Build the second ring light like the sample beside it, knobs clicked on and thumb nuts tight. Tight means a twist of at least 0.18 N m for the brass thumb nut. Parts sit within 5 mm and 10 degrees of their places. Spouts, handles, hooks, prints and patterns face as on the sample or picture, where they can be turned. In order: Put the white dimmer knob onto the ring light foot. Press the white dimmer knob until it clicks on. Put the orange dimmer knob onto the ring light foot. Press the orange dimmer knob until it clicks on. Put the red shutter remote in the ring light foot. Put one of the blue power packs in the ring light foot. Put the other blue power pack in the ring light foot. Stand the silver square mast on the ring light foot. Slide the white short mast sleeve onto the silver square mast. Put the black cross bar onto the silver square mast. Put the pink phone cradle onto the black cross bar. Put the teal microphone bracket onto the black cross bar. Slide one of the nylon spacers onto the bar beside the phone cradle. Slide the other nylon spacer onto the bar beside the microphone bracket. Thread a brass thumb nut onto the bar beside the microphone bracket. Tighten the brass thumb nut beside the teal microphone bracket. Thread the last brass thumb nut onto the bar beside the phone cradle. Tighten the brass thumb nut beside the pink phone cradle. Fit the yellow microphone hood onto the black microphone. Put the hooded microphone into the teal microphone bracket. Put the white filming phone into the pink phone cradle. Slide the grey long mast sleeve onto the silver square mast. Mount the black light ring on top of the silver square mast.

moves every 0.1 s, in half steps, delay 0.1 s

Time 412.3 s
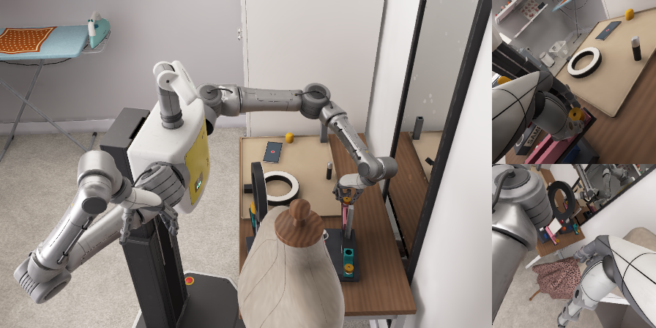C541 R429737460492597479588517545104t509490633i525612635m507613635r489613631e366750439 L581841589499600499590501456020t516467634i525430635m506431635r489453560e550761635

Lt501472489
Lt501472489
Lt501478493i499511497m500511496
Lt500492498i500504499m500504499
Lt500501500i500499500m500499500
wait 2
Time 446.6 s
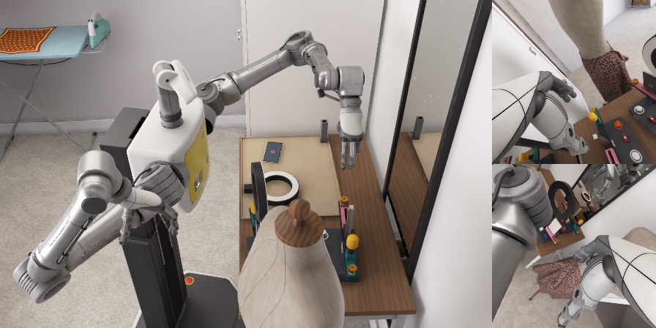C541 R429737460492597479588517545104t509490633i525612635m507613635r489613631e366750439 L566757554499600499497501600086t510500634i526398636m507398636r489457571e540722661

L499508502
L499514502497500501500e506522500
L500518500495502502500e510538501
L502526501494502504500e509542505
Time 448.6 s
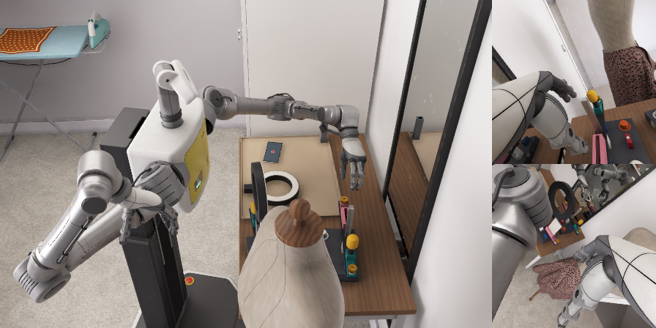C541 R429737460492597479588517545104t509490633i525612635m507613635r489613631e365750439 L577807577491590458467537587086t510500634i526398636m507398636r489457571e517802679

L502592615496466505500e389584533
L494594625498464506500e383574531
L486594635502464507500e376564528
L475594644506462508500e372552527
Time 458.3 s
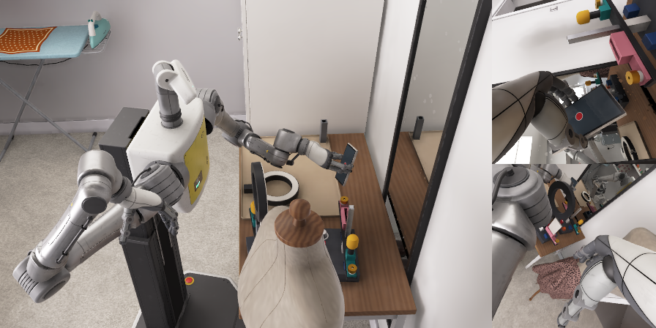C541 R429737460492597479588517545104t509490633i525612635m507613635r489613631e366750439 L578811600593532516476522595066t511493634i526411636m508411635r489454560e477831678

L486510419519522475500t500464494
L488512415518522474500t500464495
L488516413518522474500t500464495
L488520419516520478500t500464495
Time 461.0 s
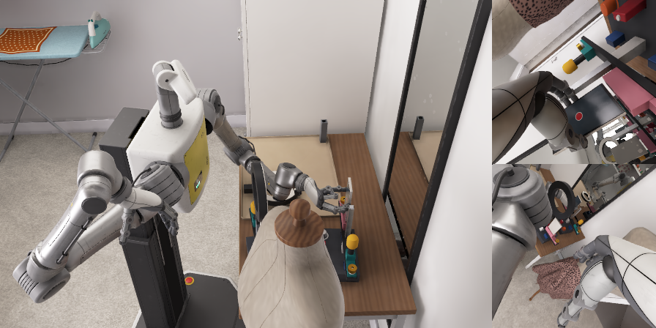C541 R429737460492597479588517545104t509490633i525612635m507613635r489613631e366750439 L574820567600499493507501600066t511493634i526411636m506411635r489454560e477840662

L499508502t501464494
L499510502t501464495m500518496
L499512502t501464495
L497516501t501463494m500517496
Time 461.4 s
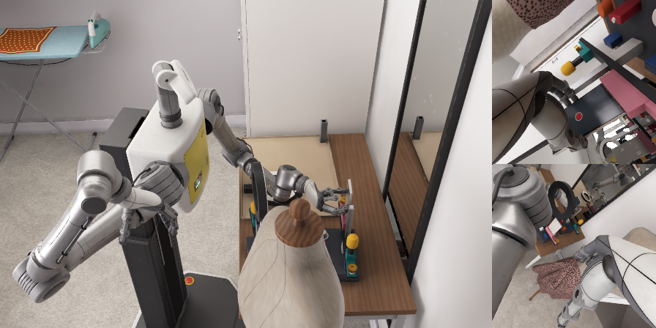C541 R428737460492597479588517545104t509490633i525612635m507613635r489613631e366750439 L574822567600498493507501600066t511494634i526411636m506411636r489454560e475841661

L499498502t501463494i499516498
L500494500t501462494m500515496
Lt501462494
L499500502t501462494
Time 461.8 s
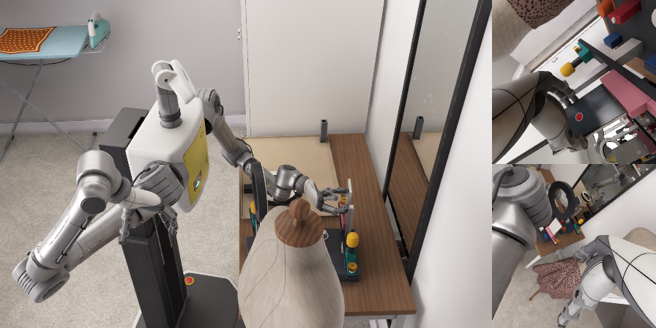C541 R429737460492597479588517545104t509490633i525612635m507613635r489613631e366750439 L574821567600499493507502600066t511494634i526412635m507412635r489454560e476841661

Lt501462494
Lt501462494m500516496
Lt501463494
L499498502t501463494
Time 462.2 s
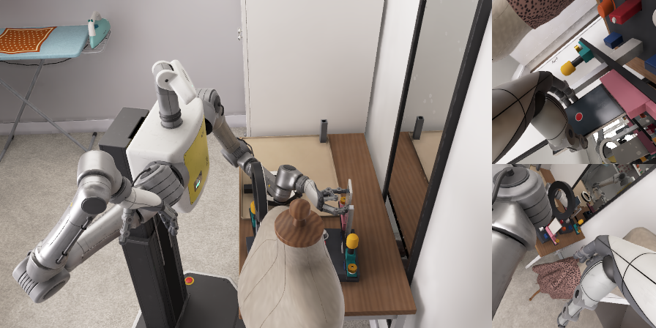C541 R429737460492597479588517545104t509490633i525612635m507613635r489613631e366750439 L574821567600499493507502600066t511494634i526412635m507412635r489454560e476841661

L499492502t500462494
L497486501t500463494
L497484503500500500500t500463494
L497486503t500463494
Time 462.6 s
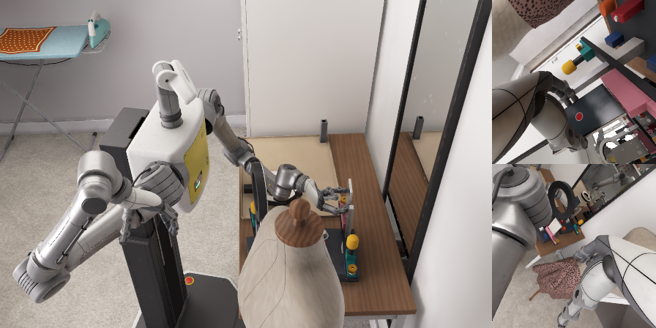C541 R429737460492597479588517545104t509490633i525612635m507613635r489613631e366750439 L574820567600500493507501600066t511493634i526412635m507411635r489454560e478840662

Lt500463494
Lt501463494
Lt501463494
Lt501463494
L499498502t501463494
L499502502499500497500t501463494
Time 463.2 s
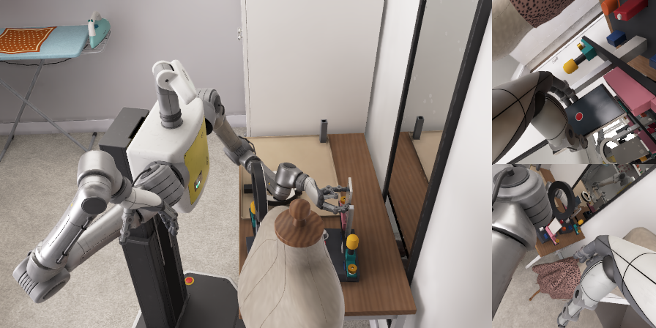C541 R429737460492597479588517545104t509490633i525612635m507613635r489613631e366750439 L574819567600499493507501600066t511493634i526412635m507411635r489454560e478839663

L500506500t501463494
L500508500499500497500t501463494
L499506502t501463494
L499508504t501463494
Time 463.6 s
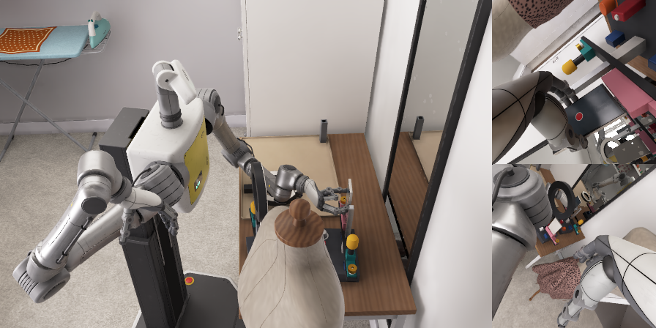C541 R429737460492597479588517545104t509490633i525612635m507613635r489613631e366750439 L575821566600498493507502600066t511493634i526412635m507411635r489454560e476841660

L497510503t501463494
L497510501t501463494
L497510501t501463494m498517496
L499508502t501463494
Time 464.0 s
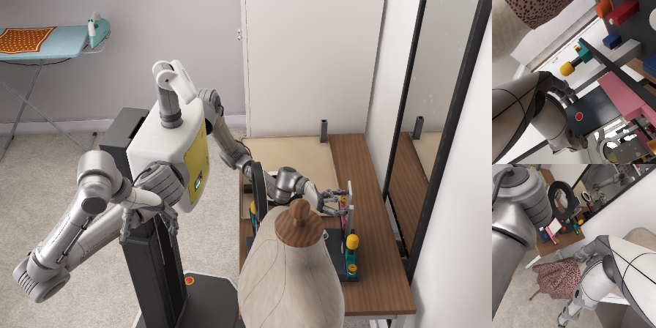C541 R429737460492597479588517545104t509490633i525612635m507613635r489613631e366750439 L574823566600498493507502600066t511493634i526412635m507411635r489454560e473842659

L499508504t501463494
L499508504t501463494i499516498
L499510504t501463494
L497510501t501463494
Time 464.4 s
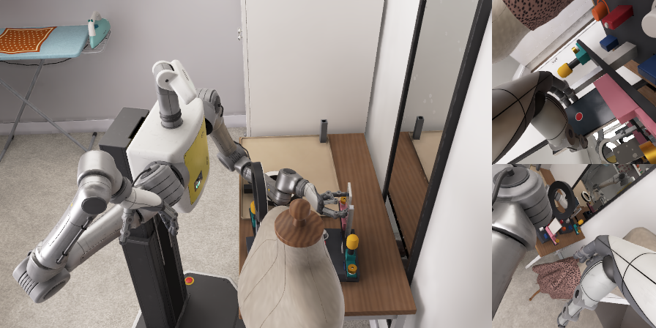C541 R429737460492597479588517545104t509490633i525612635m507613635r489613631e366750439 L575826566600498493507502600066t511493634i526411635m506411635r489454560e471843658

L497508501t501463494
L499506502t501463494
L499504502t501463494m500517496
L497502501t501463494
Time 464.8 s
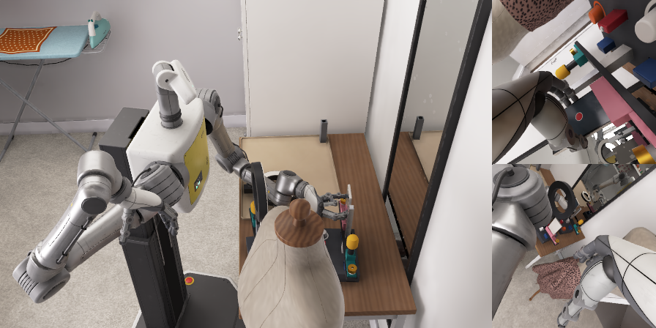C541 R429737460492597479588517545104t509490633i525612635m507613635r489613631e366750439 L575828566600498493507502600066t511493634i526411635m507411635r489454560e469844656

L497500503t501463494
L499500504t501463494
Lt501463494
Lt501463494
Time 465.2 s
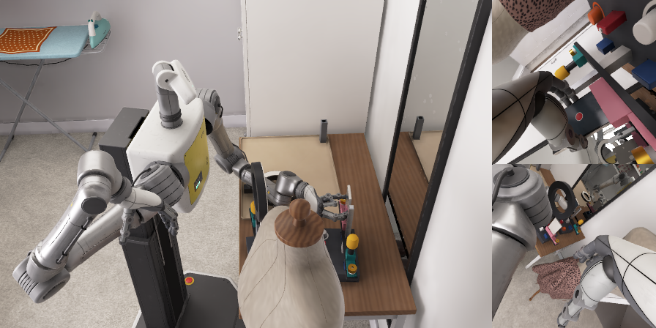C541 R429737460492597479588517545104t509490633i525612635m507613635r489613631e366750439 L574828566600498493507502600066t511494634i527412635m507411635r489454560e469844656

Lt501463494
Lt500481499i499508499m499509498
Lt500499500i500501500m500501500
Lt500501500i500499500m500499500
hold
Lt500499500i500499500m500499500
Lt500499500i500499500m500499500
Lt499504500i500495500m500495500r500500501
Lt499506500i500490500m500491500r500502505
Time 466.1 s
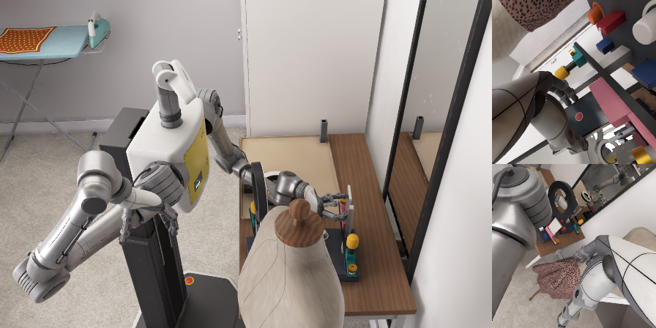C541 R429737460492597479588517545104t509490633i525612635m507613635r489613631e366750439 L574828566600498493507502600071t511496634i527409635m507409635r489454560e469844656

Li499492500r500503507
Lt500501500r500502507
Lt500497500m499497500r500501506
hold
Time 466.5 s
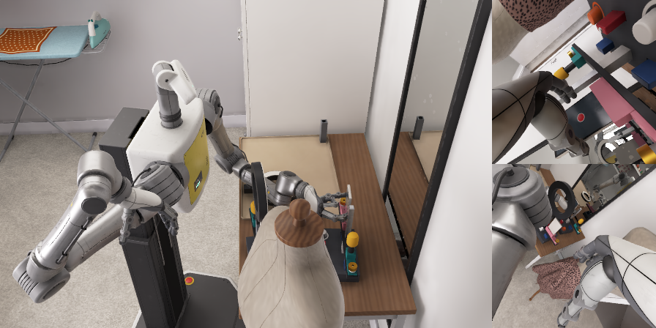C541 R429737460492597479588517545104t509490633i525612635m507613635r489613631e366750439 L574828566600498493507502600084t510501634i526400635m507402635r489457568e469844656

Lm499497500
Lt500498500
L497498503
L490496511503502499500m500498500r500500501
L479492522506508500500t500498500m501498500
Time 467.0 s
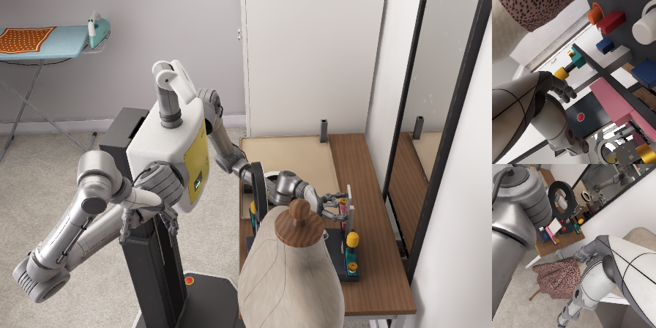C541 R429737460492597479588517545104t509490633i525612635m507613635r489613631e366750439 L574828567600498493507501600083t511499634i526400635m506399635r489457571e469844657

L469490544513514500500t500499500m501500500
L466490566517520500500m500501500
L468490584522526499500
L474492593523530500500t500497500i500502500m500502500
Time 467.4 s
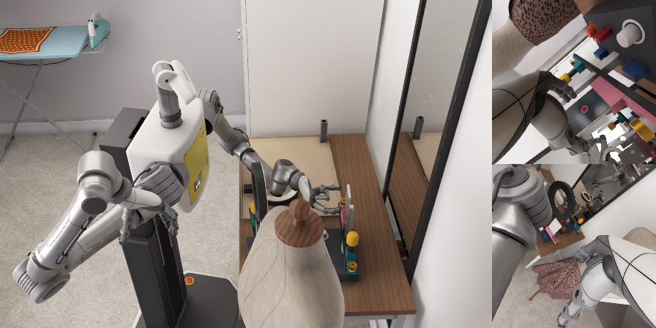C541 R429737460492597479588517545104t509490633i525612635m507613635r489613631e366750439 L567826578598499479521489597082t511498634i526400635m507399635r489457572e473830682

L478492592525530500500t501494500i500505500m500505500
L482494587525530500500t501491500i500508500m500508500
L486494582525530500500t502490500i500510500m500510500
L488494581528530499500t502489500i500511500m500510500
